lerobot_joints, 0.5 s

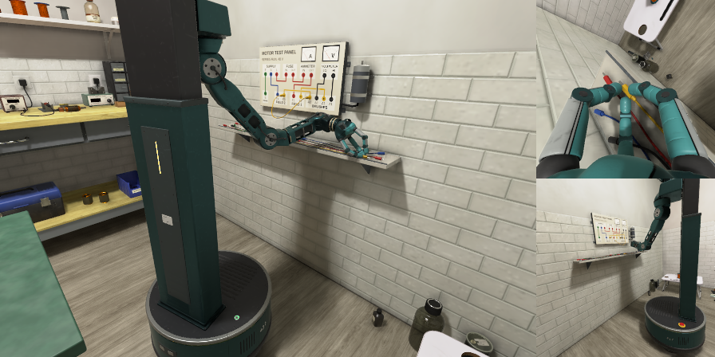R joints 35 34 72 -83 -71 -108, 418 -488 820, -20 -73 -65, 17 63 -76, 14, tips 0 -15 152, 12 7 152, -15 9 153. Torso joints 501. Base. Camera -708 -665 1133, 82 44 -37, 48 -88 1
{"j1.pos": 34.8, "j2.pos": 34.4, "j3.pos": 72.5, "j4.pos": -83.4, "j5.pos": -71.4, "j6.pos": -108.3, "grip.pos": 10, "thumb_x.pos": 0.0, "thumb_y.pos": -15.4, "thumb_z.pos": 152.4, "index_x.pos": 11.9, "index_y.pos": 6.9, "index_z.pos": 151.5, "middle_x.pos": -14.9, "middle_y.pos": 8.6, "middle_z.pos": 152.8, "t1.pos": 500.6, "forward.pos": 0.0, "left.pos": 0.0, "turn_left.pos": 0.0}

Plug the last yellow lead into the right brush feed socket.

{"j1.pos": 34.9, "j2.pos": 34.5, "j3.pos": 71.2, "j4.pos": -83.8, "j5.pos": -71.3, "j6.pos": -107.1, "grip.pos": 0, "thumb_x.pos": 0.0, "thumb_y.pos": 2.8, "thumb_z.pos": 144.2, "index_x.pos": -8.8, "index_y.pos": -5.1, "index_z.pos": 140.1, "middle_x.pos": 8.1, "middle_y.pos": -4.6, "middle_z.pos": 140.2, "t1.pos": 500.4, "forward.pos": 0.0, "left.pos": 0.0, "turn_left.pos": 0.0}
